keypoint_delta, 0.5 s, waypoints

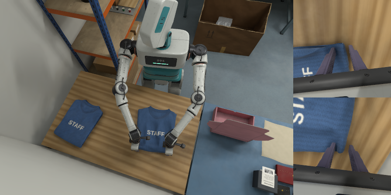R -148 1364 212, -2 99 -14, -14 -14 -98, 42. L 77 1363 180, -3 99 -14, -14 -14 -98, 42. Base. Camera 1397, -5 91 41, 100 6 0

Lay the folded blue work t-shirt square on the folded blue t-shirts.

R501451505501502510499499490 L501451503499499493502500513 B500500500
